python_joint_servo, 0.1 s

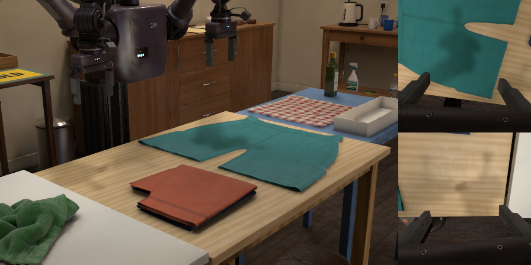R joints 9 135 -13 111 -70 41 110, 356 -469 229, 0 0 -100, 0 -100 0, 110. L joints 136 -13 -123 61 -77 60 157, 509 -64 288, 0 0 -100, 0 -100 0, 110. Torso joints 627. Base. Camera 1473 -1449 582, -58 76 -30, 80 60 -1
right.servo_j([0.152, 2.360, -0.219, 1.945, -1.221, 0.709, 1.924])
right.gripper.move(0.110)
left.servo_j([2.382, -0.222, -2.152, 1.069, -1.351, 1.046, 2.733])
left.gripper.move(0.110)
torso.move(0.627)
base.move(0.000, 0.000, 0.000)

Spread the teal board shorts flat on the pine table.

right.servo_j([0.156, 2.360, -0.221, 1.947, -1.222, 0.710, 1.923])
left.servo_j([2.384, -0.219, -2.149, 1.073, -1.352, 1.044, 2.734])
base.move(0.045, -0.015, 0.017)
